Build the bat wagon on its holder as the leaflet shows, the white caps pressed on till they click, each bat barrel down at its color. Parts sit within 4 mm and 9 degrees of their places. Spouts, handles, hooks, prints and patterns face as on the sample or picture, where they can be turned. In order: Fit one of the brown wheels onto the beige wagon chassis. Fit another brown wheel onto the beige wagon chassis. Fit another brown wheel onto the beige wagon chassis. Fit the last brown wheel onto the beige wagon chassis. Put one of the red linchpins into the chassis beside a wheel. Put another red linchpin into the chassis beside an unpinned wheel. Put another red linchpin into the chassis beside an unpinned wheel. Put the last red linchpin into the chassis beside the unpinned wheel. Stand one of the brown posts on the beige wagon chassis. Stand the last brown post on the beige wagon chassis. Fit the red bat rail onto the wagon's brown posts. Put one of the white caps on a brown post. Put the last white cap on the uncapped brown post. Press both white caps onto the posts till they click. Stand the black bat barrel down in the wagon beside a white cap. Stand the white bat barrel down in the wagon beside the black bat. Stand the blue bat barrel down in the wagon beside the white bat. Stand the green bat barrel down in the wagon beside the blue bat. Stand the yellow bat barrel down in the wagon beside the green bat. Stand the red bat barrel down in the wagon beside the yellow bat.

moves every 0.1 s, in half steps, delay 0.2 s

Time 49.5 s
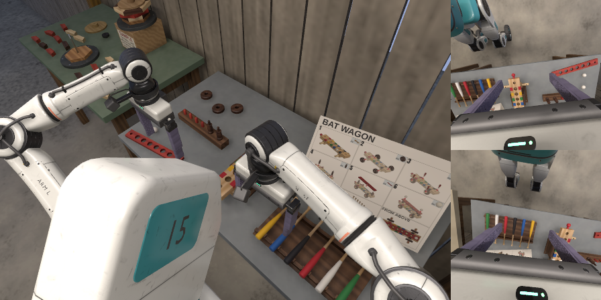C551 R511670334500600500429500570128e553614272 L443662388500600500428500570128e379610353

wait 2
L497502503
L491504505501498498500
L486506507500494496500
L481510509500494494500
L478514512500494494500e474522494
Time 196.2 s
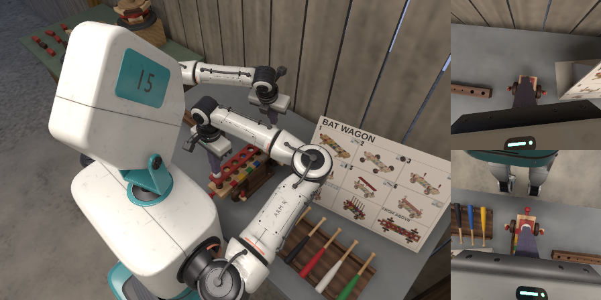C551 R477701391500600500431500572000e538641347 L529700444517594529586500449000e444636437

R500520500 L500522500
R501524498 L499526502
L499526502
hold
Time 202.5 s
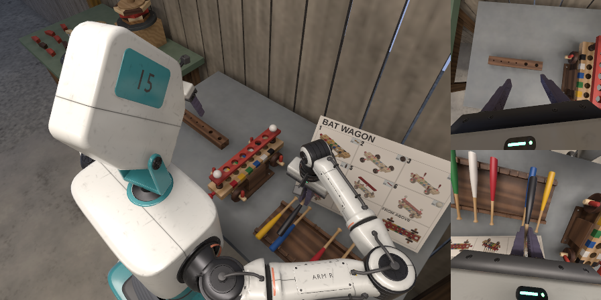C551 R547718373505599510427497568009e566656294 L453692457517594529586500449080e368644442

R477434566530496480500e494472530
R474432567531494478500e493470532
R475430565529494477500e487468540
R475430565529496477500
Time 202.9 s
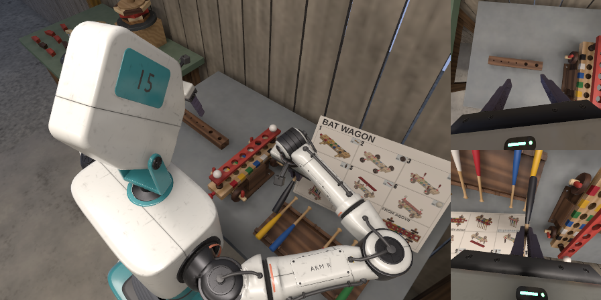C551 R542703387520593532423495564009e565650301 L453692457517594529586500449080e368644442

R475432565529496477500
R475430565529494477500
R475434565529494477500
R475440565531496478500
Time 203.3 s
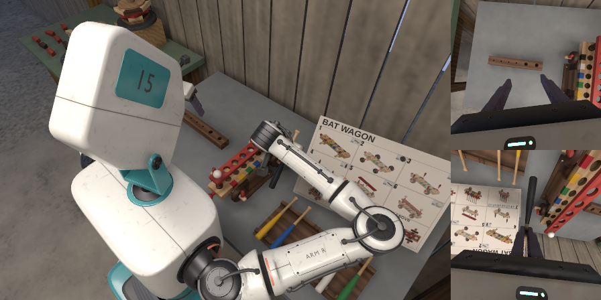C551 R536688402534579551420495560009e562644311 L453692457517594529586500449080e368644442

R473450565531496478500e477484545
R473460565529494477500e474486546
R472474566529494477500
R471486564528494479500
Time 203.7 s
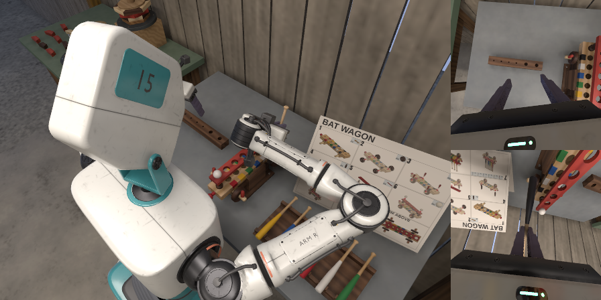C551 R530674416544559568417496556009e557640321 L453692457517594529586500449080e368644442

R472496557526496480500
R477502549522496483500
R483504534516496487500
R490504520509498493500e489508517
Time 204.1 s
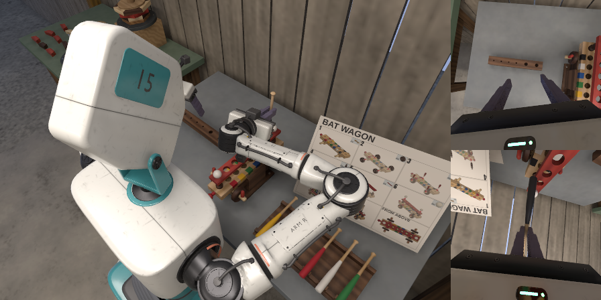C551 R524671430549536579415499553009e551642332 L453692457517594529586500449080e368644442

R494502508e495498507
hold
hold
R500500500501500498500
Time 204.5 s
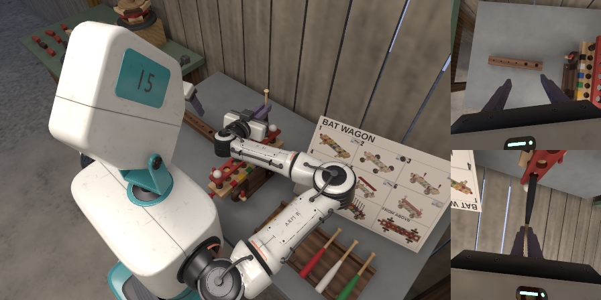C551 R522672435550526583414500552009e549644336 L453692457517594529586500449080e368644442

hold
hold
R501504498
R500512500
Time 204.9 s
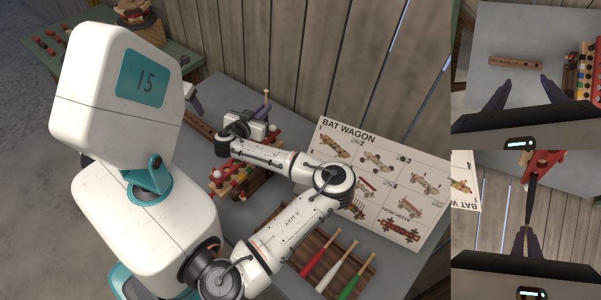C551 R522672435550526583414500551009e549644336 L453692457517594529586500449080e368644442

R502526501
R500540500
R500550500e500528506
R500552500e497526507
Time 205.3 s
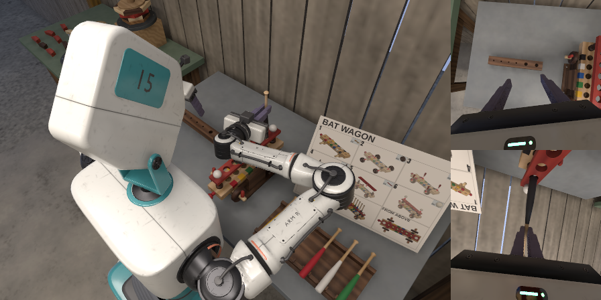C551 R522674435550526583414500551009e549646337 L453692457517594529586500449080e368644442

R500554500e500526504
R500552500e498530506
R500542500e498526504
R500530500e499518502
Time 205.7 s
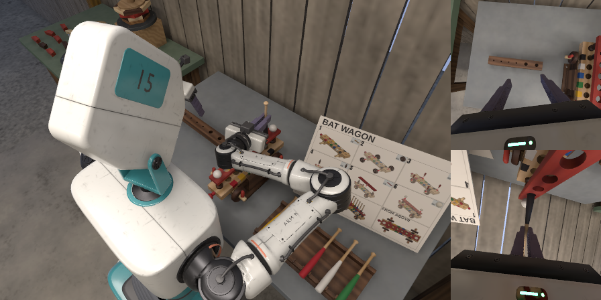C551 R522686436550526583414500551009e548652338 L453692457517594529586500449080e368644442

R500514500e503504499
hold
hold
hold
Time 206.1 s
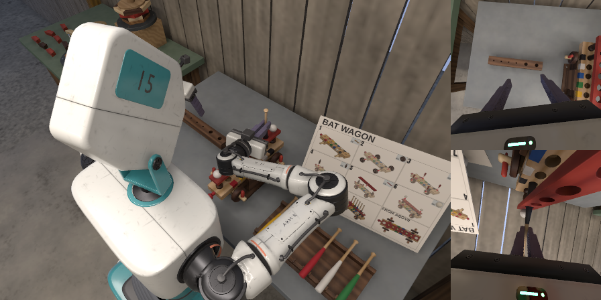C551 R522692436550526583414500551009e548656339 L453692458517594529586500449080e368644442

R500500500500500500514
hold
hold
hold
hold
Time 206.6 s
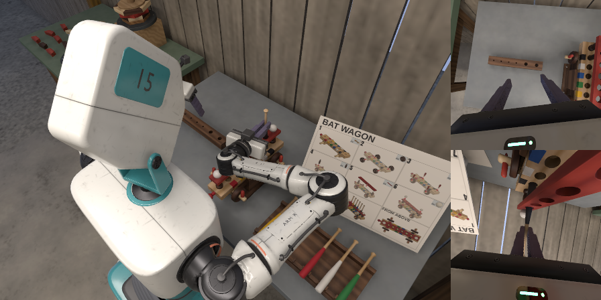C551 R522693435550526583414500551009e548656339 L453692457517594529586500449080e368643442

hold
R499500497
R495498491
R491496479499500502507
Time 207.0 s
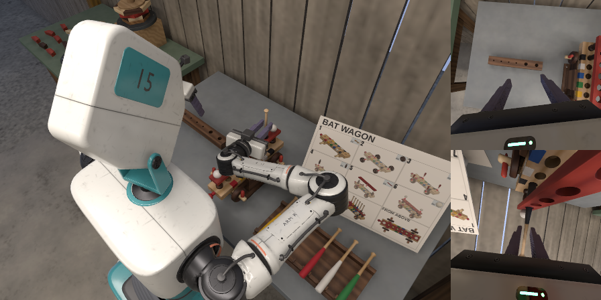C551 R522693435550526583414500551023e548656339 L453692457517594529586500449080e368643442

R497502460493502506500
R509510443487502510500e521490470
R526524433480504516500e536486450
R539534427474506522500e543490433
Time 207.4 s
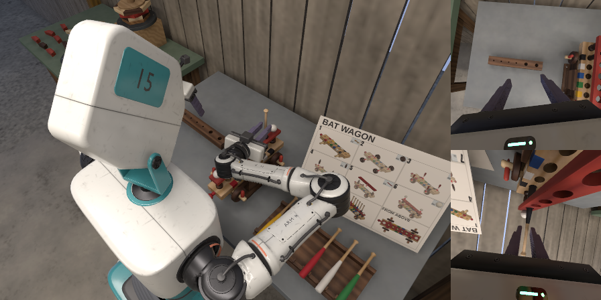C551 R521692431549528582414499552023e550655337 L453692458517594529586500449080e368643442

R546540426471506523500e542492425
R547542424471504523500e539490417
R548540422471504523500
R548540421468506524500
